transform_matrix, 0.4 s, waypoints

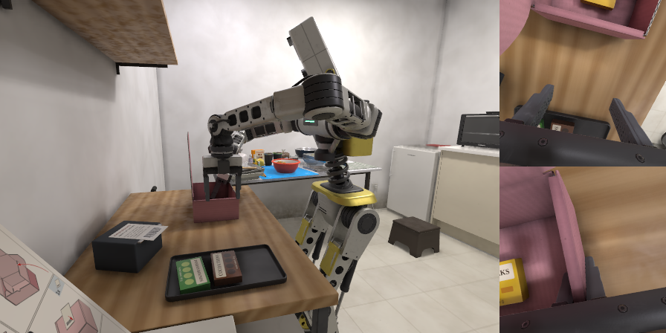R 486 -146 871, 40 0 -92, -1 -100 0, 9. L 485 182 973, 1 0 -100, -100 1 -1, 80. Base. Camera 574 879 1202, -24 -95 -20, -97 24 0
right matrix: 0.918 -0.010 0.396 0.486 -0.011 -1.000 0.000 -0.146 0.396 -0.004 -0.918 0.871; gripper: 0.009
left matrix: -0.011 -1.000 0.005 0.485 -1.000 0.011 -0.004 0.182 0.004 -0.006 -1.000 0.973; gripper: 0.080
base: 0.000 0.000 0.000

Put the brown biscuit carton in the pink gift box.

right matrix: 0.915 -0.010 0.403 0.487 -0.012 -1.000 0.003 -0.147 0.403 -0.008 -0.915 0.870; gripper: 0.000
left matrix: -0.010 -1.000 0.002 0.506 -1.000 0.010 0.000 0.339 0.000 -0.002 -1.000 0.936
